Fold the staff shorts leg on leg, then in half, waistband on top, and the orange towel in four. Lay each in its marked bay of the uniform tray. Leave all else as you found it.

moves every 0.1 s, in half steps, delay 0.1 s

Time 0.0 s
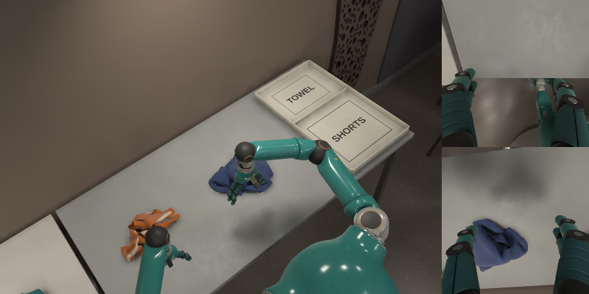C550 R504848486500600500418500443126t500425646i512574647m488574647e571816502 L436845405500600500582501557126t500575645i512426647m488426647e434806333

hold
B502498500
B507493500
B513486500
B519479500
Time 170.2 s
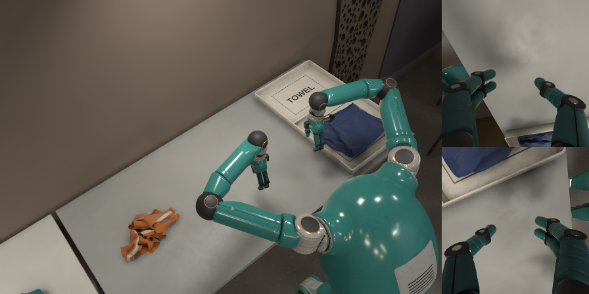C550 R571852545500600500534500406065t500458646i512540647m488540647e639804566 L511852499500600500466500594065t500541646i512460646m488460647e467802436

B501542500
B501541500
B501541500
B501541500
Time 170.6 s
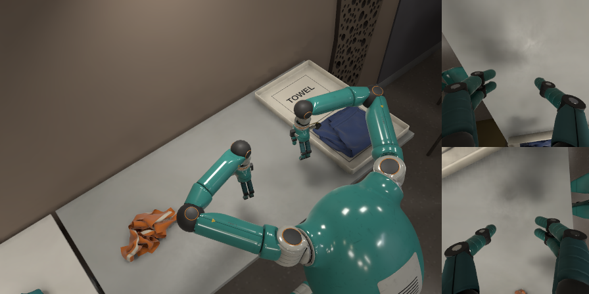C550 R554852533500600500534500406065t500458646i512540647m488540647e624804556 L494852488500600500467500594065t500541646i512460646m488460647e452802426

B502541500
B502541500
B501541500
B501540500
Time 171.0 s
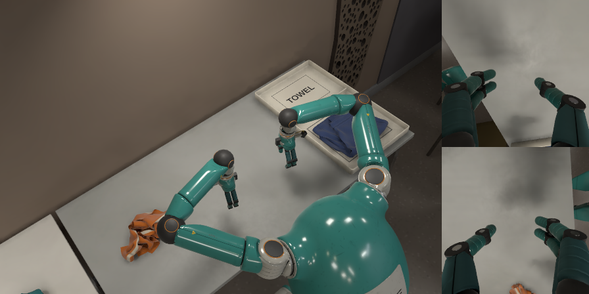C550 R541852525500600500534500406065t500458646i512540647m488540647e609804546 L481852479500600500467500594065t500541646i512460646m488460647e437802416

B501539501
B501539501
B501539500
B501539500
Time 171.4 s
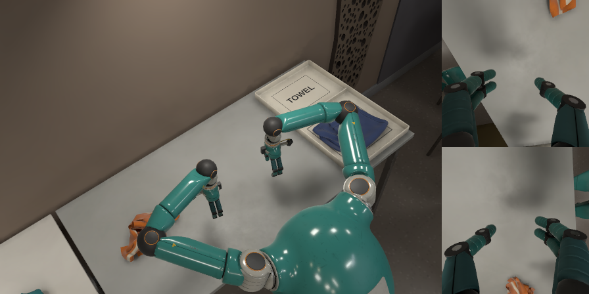C550 R526852515500600500534500406065t500458646i512540647m488540647e595804536 L467852469500600500466500594065t500541646i512460646m488460647e423802407

B501538500
B501537500
B501537500
B501536500
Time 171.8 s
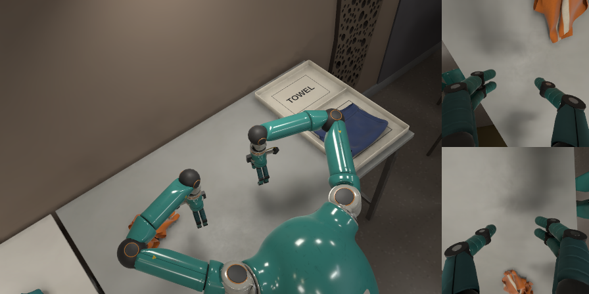C550 R513852506500600500534500406065t500458646i512540647m488540647e581804527 L453852460500600500466500594065t500541646i512460646m488460647e410802397

B502535500
B502534500
B501534500
B501533500
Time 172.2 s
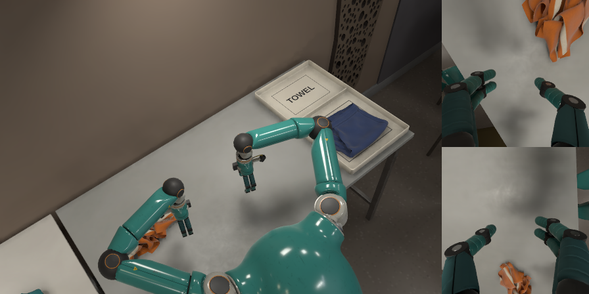C550 R498852496500600500534500406065t500458646i512540647m488540647e568804519 L439852451500600500466500594065t500541646i512460646m488460647e397802389

B501532500
B501531500
B500530500
B501528500
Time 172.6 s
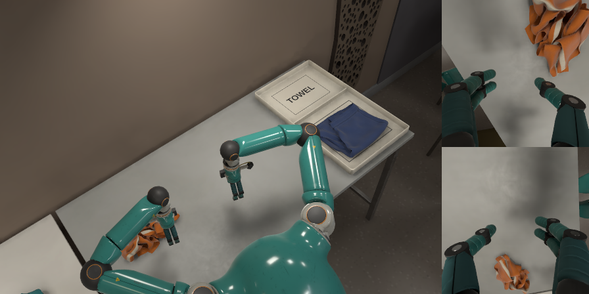C550 R488852490500600500534500406065t500458646i512540647m488540647e557804511 L429852444500600500466500594065t500541646i512460646m488460647e386802381

B501527500
B501527501
B501526501
B501524500
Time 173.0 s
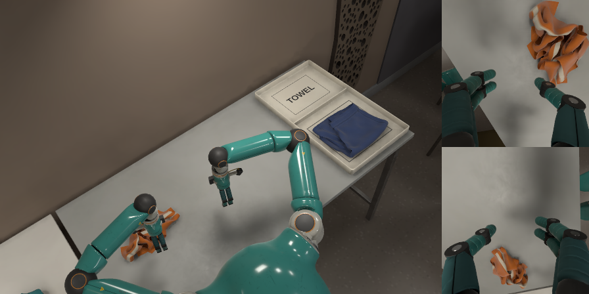C550 R477852482500600500535500406065t500458646i512540647m488540647e547804505 L417852436500600500466500594065t500541646i512460646m488460647e376802375

B500523500
B500522500
B501520500
B501519500
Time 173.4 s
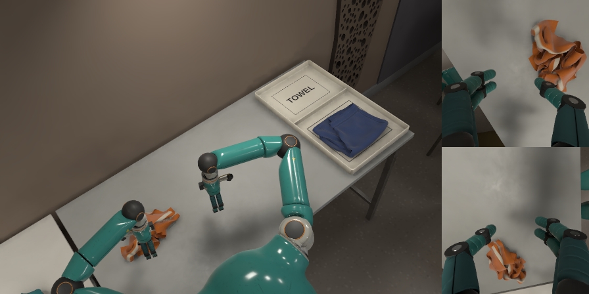C550 R469852476500600500535500406065t500458646i512540647m488540647e539804499 L409852431500600500466500594065t500541646i512460646m488460647e368802369

B501518500
B500517500
B500515500
B500514500
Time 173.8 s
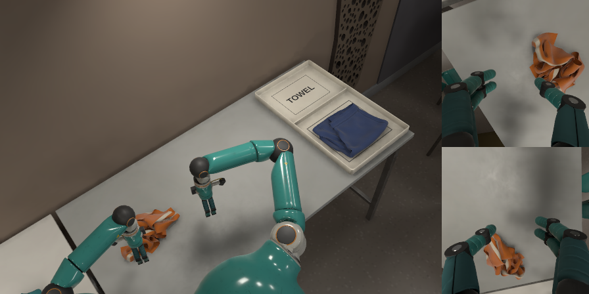C550 R463852472500600500535500406065t500458646i512540647m488540647e533804495 L403852427500600500466500594065t500541646i512460646m488460647e362802365

B501512500
B501511500
B500510500
B500508500
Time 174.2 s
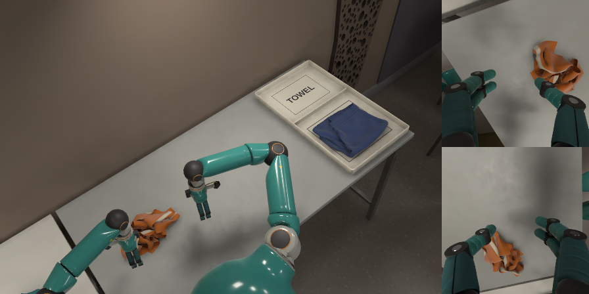C550 R459852470500600500535500406065t500458646i512540647m488540647e529804492 L399852424500600500466500594065t500541646i512460646m488460647e358802363

B500507500
B500505500
B500504500
hold
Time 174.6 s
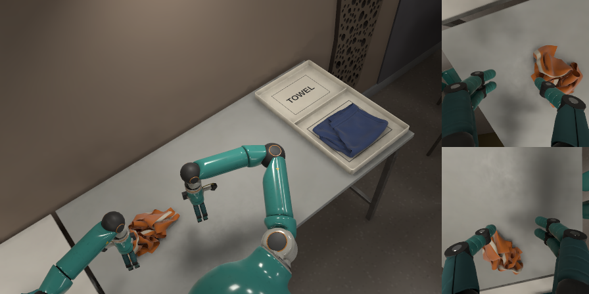C550 R457852469500600500535500406065t500458646i512540647m488540647e527804491 L397852423500600500466500594065t500541646i512460646m488460647e356802361

hold
hold
R493500501500508500500 L496500501500498500500
R483500502500518500500t500501500i500499500m500499500 L489500502500496500500t500499500i500501500m500501500
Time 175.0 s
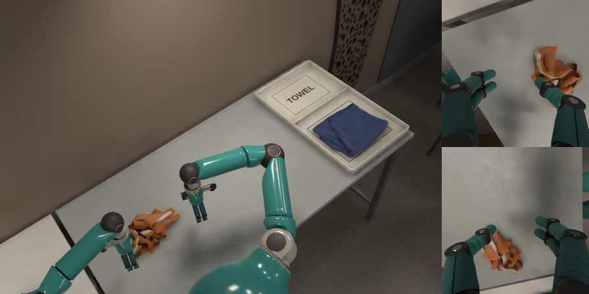C550 R457852468500600500534500406065t500458646i512540647m488540647e526804491 L397852423500600500466500594065t500541646i512460646m488460647e356802361

R474500501500528500500 L483502505500494500500
R470500502500534500500 L481502506500492500500
R469502504500534500500t500504500i500497500m500497500 L480500507500492500500t500496499i500503500m500503500
R469502504500534500500t500501500i500499500m500499500 L480500507500492500500t500499500i500500501m500501500
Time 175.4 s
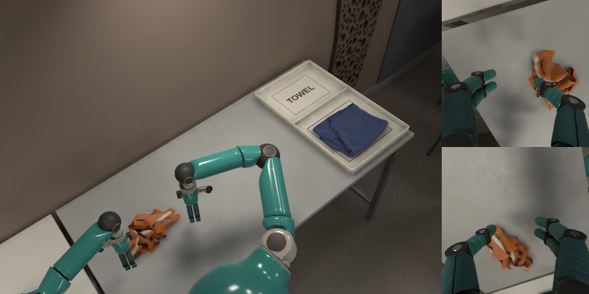C550 R451852469500600500513500401063t500459646i512540647m488540647e520804491 L393852424500600500461500592064t500541646i512460646m488460647e355802360

R470502502500534500500t500504500i500497500m500497500 L481502506500492500500t500496500i500503500m500503500
R470502502500534500500t500501500i500499500m500499500 L480502504500492500500t500499500i500501500m500501500
R471502504500536500500t500504500i500497500m500497500 L480502504500492500500t500496500i500504500m500503500
R471502504500536500500t500501500i500499500m500499500e476490494 L481502506500492500500t500499500i500501500m500501500
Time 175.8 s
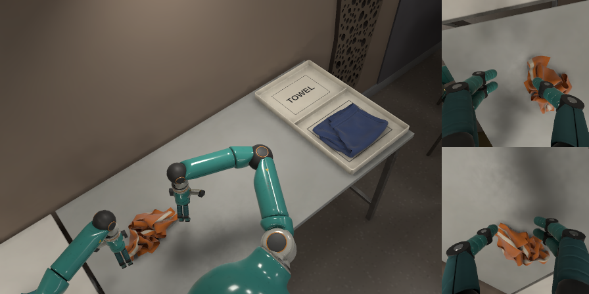C550 R444852470500600500487500401058t500462646i512538647m488538647e514804490 L389852425500600500456500590058t500538645i512462647m488462647e355803359

R470502502501534502500i500499500e479492494 L481504506500492500500t500501500i500501500m500501500
R470502502501534502500t500501500m500499500e476496494 L481504506500492503500t500501500i500501500m500501500
R471504504500536500500t500499500i500499500 L483502505500492503500
R471504504500536500500t500501500 L483502505500492500500t500499500
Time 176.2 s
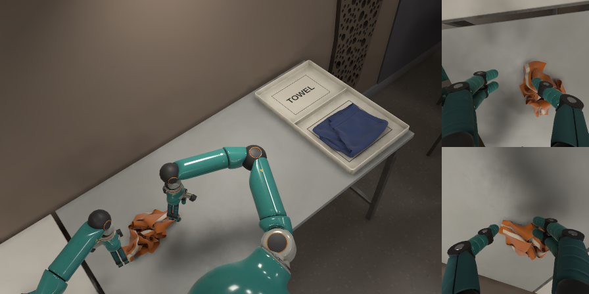C550 R438853470500600500461500408056t500464646i512537647m488537647e509803488 L385853426500600500451500587057t500537645i512464647m488463647e355803359

R473504503500534500500t500504499i500497499m500497499 L481504503500492500500t500496500i500503500m500503500
R473504503500534500500t500502500i500498500m500498500 L480504504500492500500t500498500i500502500m500502500
R473504503500534500500t500503500i500497500m500497500 L483502505500492500500t500496499i500503499m500503499
R473504503500534500500t500500501 L483502505500492500500t500499500i500501500m500501500
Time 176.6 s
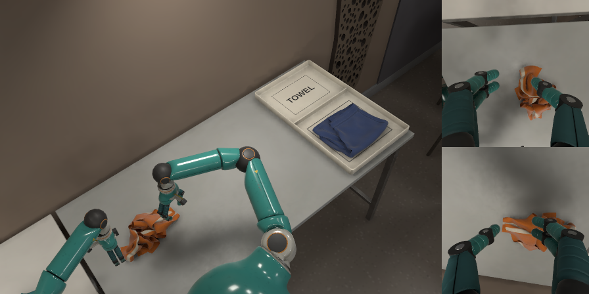C550 R432854471501600500438500422052t500466645i512535646m488534647e503803487 L381854427500600500445500584052t500535646i512466647m488465647e354804358

R473502503501536502500m500499500 L481504503500492500500m500501500
R474502504501536502500t500501500m500499500 L481504503500492500500
R476504503498534501500t500501500 L483504505500492500500t500496500i500503500m500503500
R476506503498534501500e482494492 L483504505502492499500t500499500i500501500m500501500
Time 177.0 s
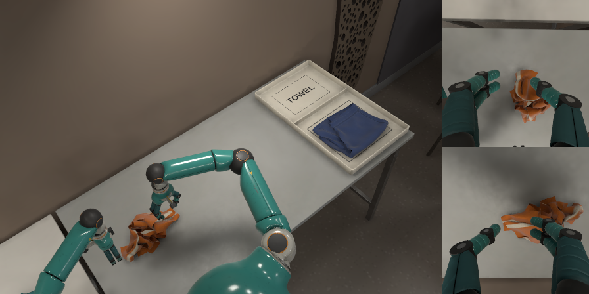C550 R426854472500600500419500441050t500466646i512533646m488533647e498804485 L377854428500600500440500580051t500534645i512466647m488467647e354804357

R476506503497534500500i500499500m500499500 L484504503502494499500t500496500i500503500m500503500
R474504501497534500500t500501500i500500501 L483504502502494499500t500499500i500501500m500501500
R476506503498534501500t500505499i500497500m500497500 L483504502502494499500t500501500
R477506504498536501500t500501500i500499500m500499500 L483504502502494499500t500499500
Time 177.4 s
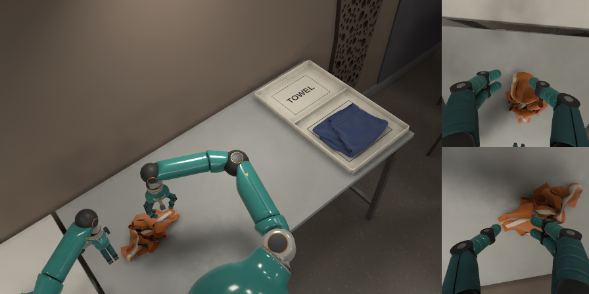C550 R421856472500600498407499464048t500467646i512533647m488532647e494803483 L373855428501600501436500577045t500531645i512469647m488469647e354805356

R476506503497536500500t500504499i500497499m500497499 L484504503502494499500t500501500i500501500m500501500
R476508503497534500500t500501500i500499500m500499500 L484506503502492499500
R477508501498534501500t500499500i500499500m500499500 L483506502500492497500t500497499i500503499m500503499
R479508503498534501500t500499500 L483506502500494497500t500498500i500502500m500502500
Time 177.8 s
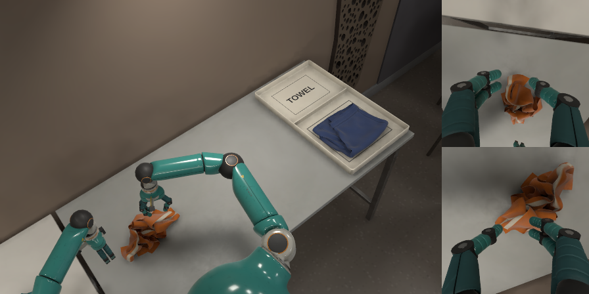C550 R415857473499600497401499490043t500471645i512531646m488530646e489805481 L370856429503600502432501574045t500532645i512469647m488469647e354806355

R477508501498534501500i500499500m500499500 L484506503502494499500t500496500i500503500m500503500
R476510503498536501500i500500501 L484508503502494499500t500499500
R479510503498536501500t500504500i500498500m500497500e485502492 L483508502502492499500t500497500i500503500m500503500
R479510503496534501500t500502500i500498500m500498500e488502492 L483506502502492499500t500500501i500501500m500501500
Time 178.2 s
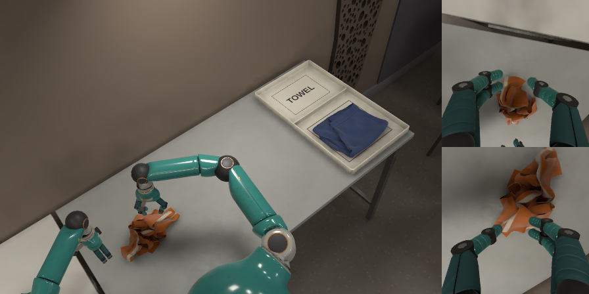C550 R410859473497600496402498520043t500470645i512530647m488529647e486806479 L366858430504600503428501570039t500528645i512472646m488472646e353807354

R479508503496534501500t500504499i500496499m500497499e481502490 L486506502502494499500
R479510503498534501500t500500501i500498500m500499500e484502490 L486508502500494497500t500499500
R479512503498534501500 L484510500500494497500t500499500i500501500m500501500
R480512502498534501500t500499500 L486508502502494499500t500498499i500501500m500501500
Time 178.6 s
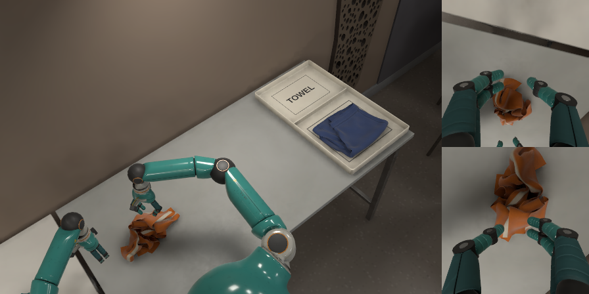C550 R406861474496600494409498541038t500472645i512527646m488527646e482806477 L363859430506600503425502566038t500528646i512473646m488473646e353808354

R480512502498536501500i500499500m500499500 L486506502502492499500t500495499i500503500m500503500
R480512502497536500500t500501500m500500501 L484508500502492499500t500499500i500499500m500499500
R480512502497534500500t500505499i500497499m500498499 L484510500502494499500t500497500i500502500m500502500
R481512503498534501500t500502500i500498500m500498500 L486510502502494499500t500501500i500500501m500500501
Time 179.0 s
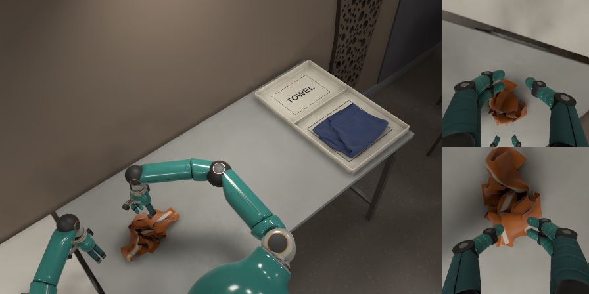C550 R401864474494600494423499564038t500472645i512527647m488527647e479808475 L360861430507600505422502562034t500525645i512474646m488474646e353809353

R483510502498530501500t500503499i500497499m500496499 L487508501500494497500i500502500m500502500
R486510502498526501500t500499500i500500501m500499500 L490506501t500501500i500501500m500501500
R490508501498520501500 L493504501500496500500
R493506501500512500500 L494504500
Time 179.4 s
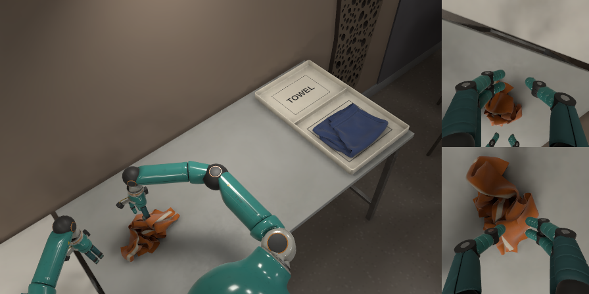C550 R398866475492600494440500580033t500475645i512525647m488524646e477810474 L357863431508600505420503559033t500525645i512475647m488475647e353809353

R496502501500506500500t500499501
hold
hold
hold
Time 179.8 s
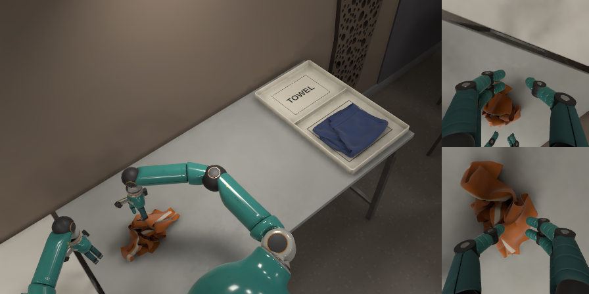C550 R397867475492600494442500582034t500473646i512526647m488525646e476810473 L357863430508600505419503559033t500525645i512475647m488475647e353809353

R498506501499500498500t500501500i500499500
R498512501499500496500i500498499
R497516503499500493500i500499500
R495518504499500493500t500501500i500499500
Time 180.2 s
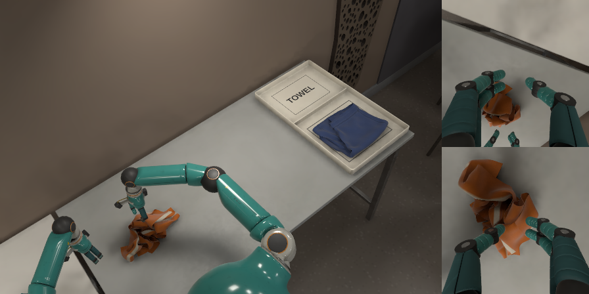C550 R397869475495600493442503582033t500474646i512524647m488525646e474811472 L357863430508600505419503559033t500525645i512475647m488475647e353809353

R495522504499500493500m500499501
R495522504499500493500
R497522503498500494500m500499500
R498522501498498494500
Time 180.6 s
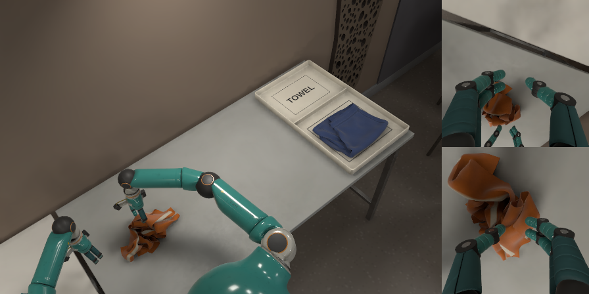C550 R396873476500600492443506582032t500475646i512524647m488524647e470815468 L357863430508600505419503559033t500525645i512475647m488475647e353809353

R498520501498500494500
R497516503497500497500
R498512501499500498500
R500508503499500498500
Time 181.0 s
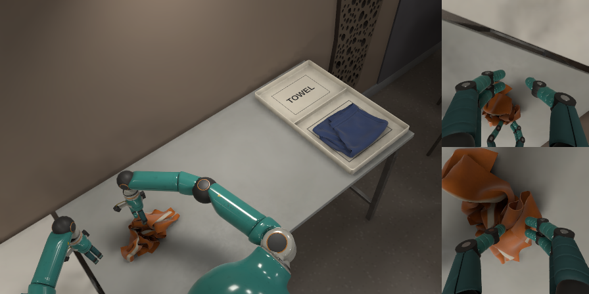C550 R396877476503599490442510581032t500475646i512524647m488524646e467817465 L357863430508600505419503559033t500525645i512475647m488475647e353809353

hold
R499502498
hold
hold
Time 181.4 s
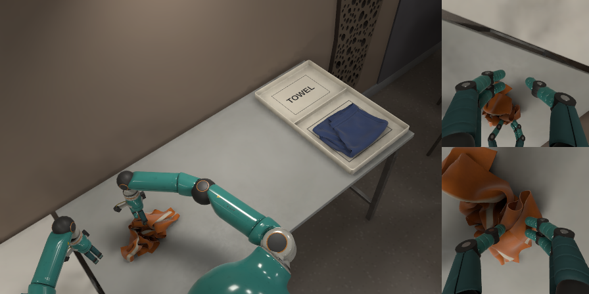C550 R396878476503599490443510581032t500475646i512524647m488524646e466818465 L357863430508600505419503559033t500525645i512475647m488475647e353809353

Rt500503500i500497500m500498500
Rt500504499i500496499
R498500501t500502500i500498500
Rt500505499i500496499m500497500
Rt500500501i500500501m500499500
Rt500499500i500501500
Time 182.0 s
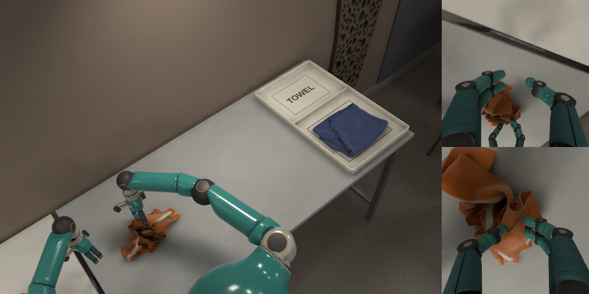C550 R396878476503599490443510581024t500479645i512520646m488521646e466818464 L357863430508600505419503559033t500525645i512475647m488475647e353809353

Rt500501500i500499500m500499500
R501500502t500505498i500496498m500496499
R500502503t500505500i500495500m500496500
Rt500502500i500498500m500499500
Rt500509497i500493498m500493498
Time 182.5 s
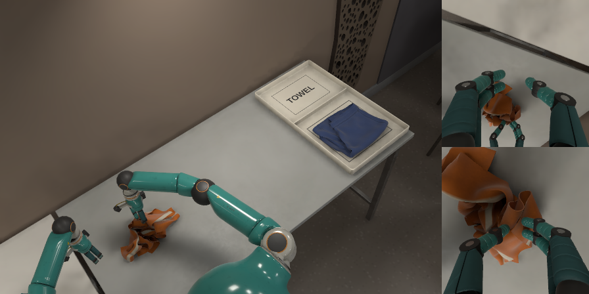C550 R396878477503599490443510581018t500483645i512517646m488518646e466818464 L357863430508600505419503559033t500525645i512475647m488475647e353809353

Rt500501500i500499500m500499500
Rt500507498i500495499m500495499
Rt500509497i500492498m500492498
Rt500516493i500486495m500487495
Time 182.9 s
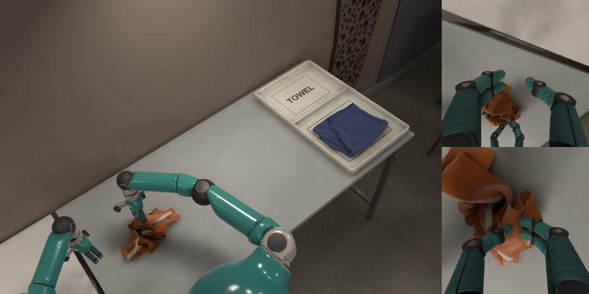C550 R396878477503599490443510581006t500489643i512513645m488513645e466818464 L357863430508600505419503559033t500525645i512475647m488475647e353809353

Rm500488496
R498500501t500513493i500488495m500488495
Rt500512494i500489496m500489496
Rt500516492i500486494m500487494
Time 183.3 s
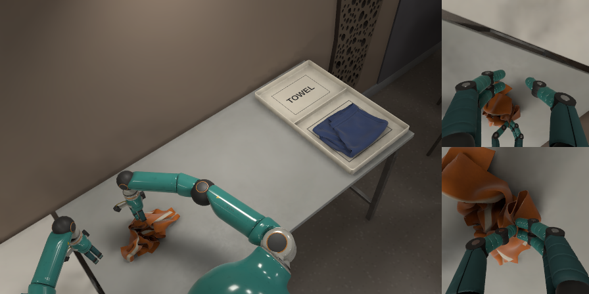C550 R395878477503599490443510581000t500495641i512508644m488507644e466818464 L357863430508600505419503559033t500525645i512475647m488475647e353809353

R500502503t500516491i500486494m500487494
Rt500516491i500485493m500486494
Rt500516491i500484493
hold
Rt500517491
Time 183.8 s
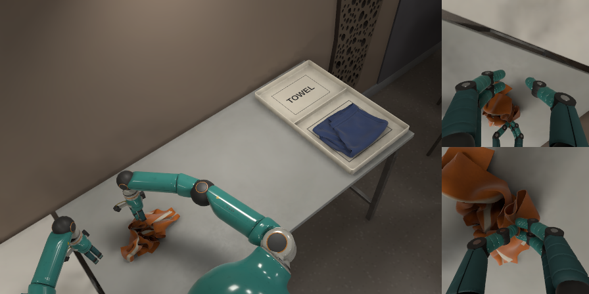C550 R395878477503599490443510581000t500496642i512508645m488506644e466818464 L357863430508600505419503559033t500525645i512475647m488475647e353809353

Ri500484492m500486493
Rt500517490i500483492
Rt500517490m500485493
hold
hold
Rt500518490
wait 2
R500492500500500503500t500518489i500482491m500484492
R502480499498500507500
R506470500498500510500e533478532
R507466502498500513500e536474535
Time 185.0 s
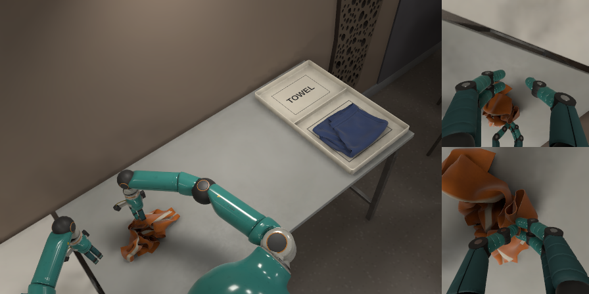C550 R395875477500599489442509581000t500496642i512508645m488506645e469816468 L357863430508600505419503559033t500525645i512475647m488475647e353809353

R508466503496502514500e542478535
R510466505495502515500
R514468507495500515500
R515468508495500512500
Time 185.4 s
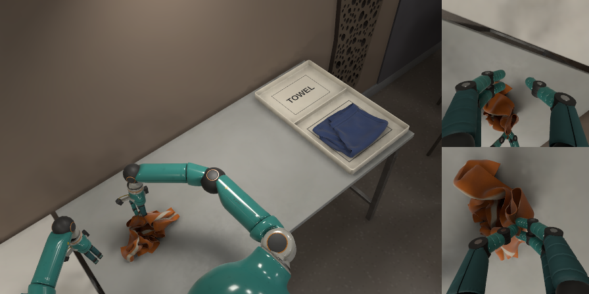C550 R397868478489599487442504582000t500496642i512508645m488506645e479812476 L357863430508600505419503559033t500525645i512475647m488475647e353809353

R519470510494500511500
R521472511495500512500
R523476514495500512500
R525476513495500510500
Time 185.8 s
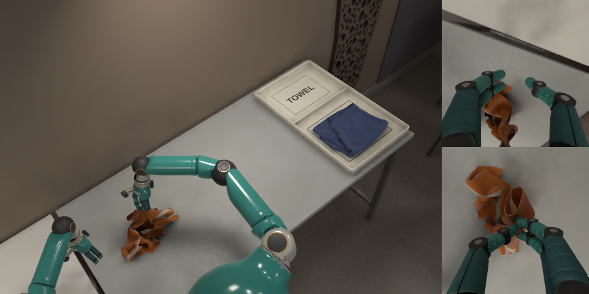C550 R402861480479596483442501581000t500496642i512508645m488506645e488810482 L357863430508600505419503559033t500525645i512475647m488475647e353809353

R523482511497500508500
R519486510495500507500
R515490508497500505500
R509492508498500504500
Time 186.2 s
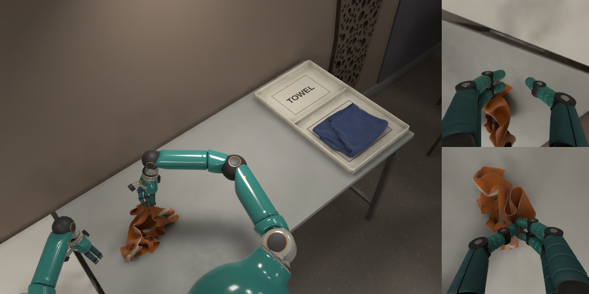C550 R406858482474595481442501581000t500497642i512508645m488506645e495810485 L357863430508600505419503559033t500525645i512475647m488475647e353809353

hold
R501498502
hold
hold
hold
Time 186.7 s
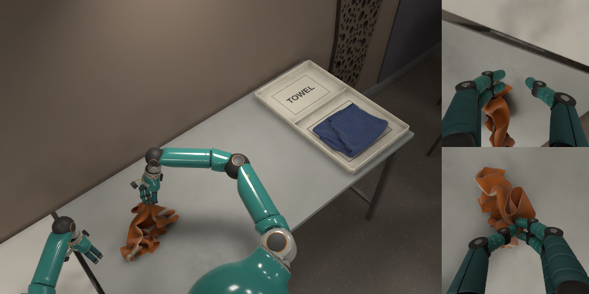C550 R407857483473594480442500581000t500497642i512508645m488506645e496810486 L357863430508600505419503559033t500525645i512475647m488475647e353809353

L505502509500498500500
L510506520
L515512529498498501500
L516514534498496501500
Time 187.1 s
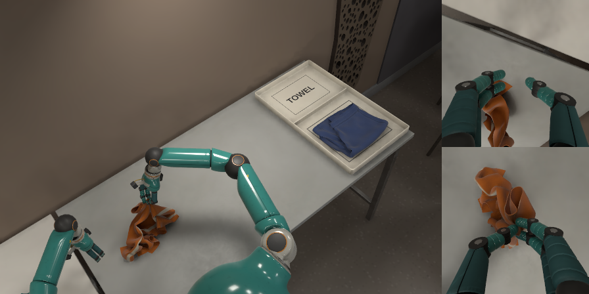C550 R407857483473594480442500581000t500497642i512508645m488506645e496810486 L359865435507600505418503558033t500525645i512475647m488475647e353810357

L519516534498496501500t500497499i500503499m500503499
L521518532498494501500t500501500i500501500m500501500
L522520531500494503500t500497499i500503499m500503499e508502533
L524522530500496503500t500501500i500499500m500499500
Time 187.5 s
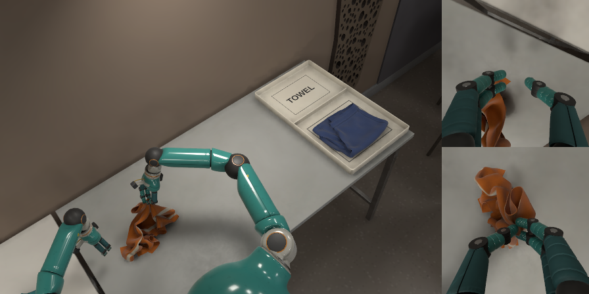C550 R407857483473594480442500581000t500497642i512508645m488506645e496810486 L363868441506600504416503554031t500525645i512477646m488477646e355812364

L525524526498496501500t500497500i500502500m500502500
L525526523498496501500t500495499i500504499m500504499
L526528520497498503500t500493498i500506499m500506499
L526530517498498504500t500502501i500499501m500499501
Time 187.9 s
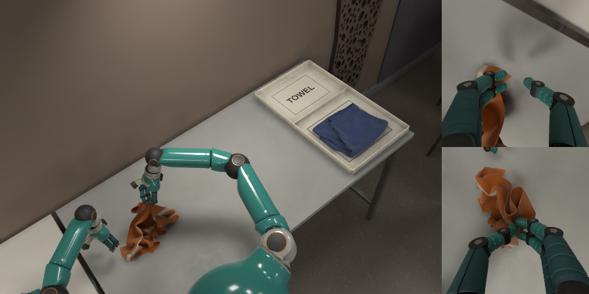C550 R407857483473594480442500581000t500497642i512508645m488506645e496810486 L368874447504600502415502552023t500520644i512480645m488480645e356814371

L526532514498500504500m500497501
L525532513497500503500i500496501
L522530510497500503500
L519526507
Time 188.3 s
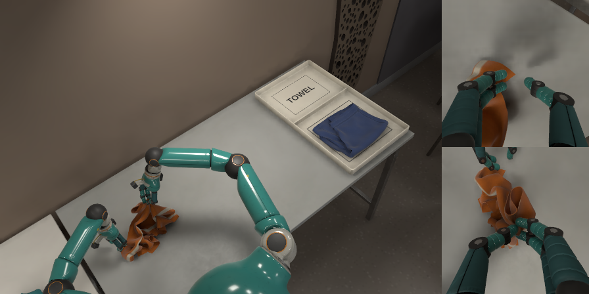C550 R407857483473594480442500581000t500497642i512508645m488506645e496810486 L373881450502600500415501552029t500524645i512478647m488478646e358817376

L512518505500500503500
L508512503
L506506500
hold
